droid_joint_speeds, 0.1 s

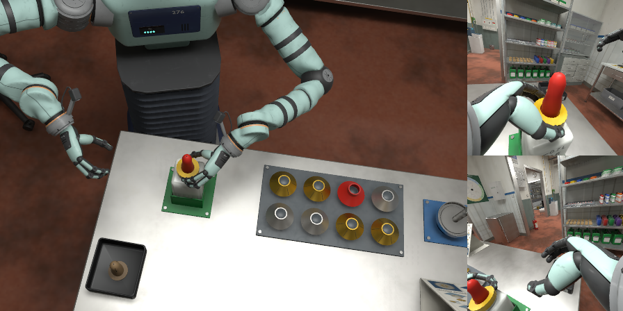R joints 85 96 -73 130 72 -30 116, 495 -178 1093, 16 78 -60, 98 -20 0, 48, tips 12 9 104, 18 69 105, 3 70 105. L joints 48 45 -36 112 83 -54 75, 489 14 970, -23 -78 -58, -96 28 1, 54, tips 14 -7 104, 18 -73 106, 3 -74 105. Torso joints 224. Camera 1024 -19 2186, -41 12 -90, 15 99 5

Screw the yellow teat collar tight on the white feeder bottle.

[0.00, 0.00, 0.00, 0.00, -0.01, 0.00, 0.01, 0.40, 0.000, 0.000, 0.000, 0.000, 0.000, 0.000, 0.000, 0.000, 0.000, 0.43, -0.35, 0.02, -1.15, 2.15, -1.09, -1.95, 0.51, 0.000, 0.000, 0.000, 0.000, 0.000, 0.000, 0.000, 0.000, 0.000, 0.001]
